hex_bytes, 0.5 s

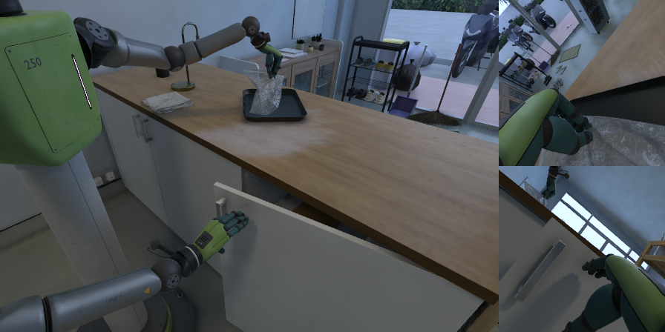R -57 603 543, 53 64 56, 44 -77 47, 96, tips 15 -12 123, 21 106 124, 4 106 125, -13 107 122, -28 104 102. L 104 338 1215, 0 100 0, -90 0 -44, 0, tips 16 -35 125, 22 -47 125, 5 -48 126, -13 -47 121, -28 -49 109. Camera 1383, 0 56 83, 100 0 0

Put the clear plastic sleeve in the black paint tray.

8008008008008008000008008008008008008008008008008008008008008008007A97BEB82800800800FFF800800800800800800800800800800800800800800800
